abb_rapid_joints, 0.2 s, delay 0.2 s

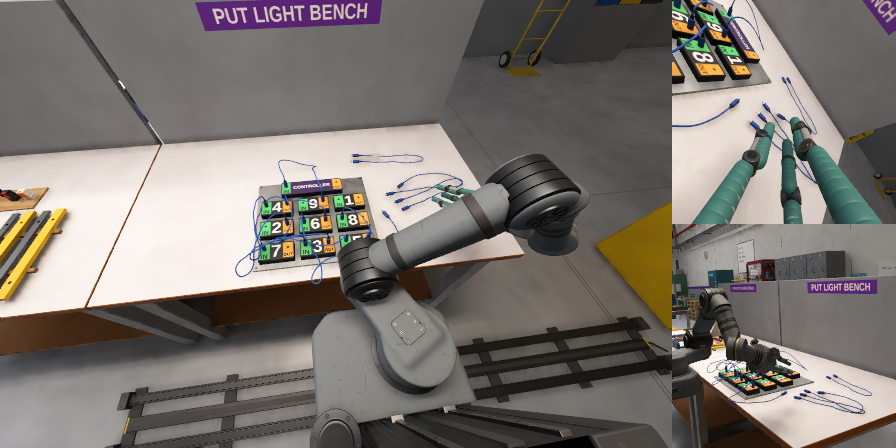R joints -26 114 44 97 31 95 -80, 463 -236 157, 84 31 -45, 43 14 89, 29. Torso joints 698. Base. Head -8 55. Camera 12 160 713, 57 -8 -82, -14 -99 0
MoveAbsJ [-26.3,114.2,43.9,97.2,30.6,95.5,-80.1], vmax, fine, tool0;
g_MoveTo 29.4;
Set_torso [698.4];
Set_base [0.0,0.0,0.0];
Set_head [-8.0,55.0];

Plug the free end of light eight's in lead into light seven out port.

MoveAbsJ [-26.1,114.0,44.1,97.0,30.5,95.6,-80.0], vmax, fine, tool0;
Set_base [0.9,83.5,0.0];
Set_head [-8.2,55.0];
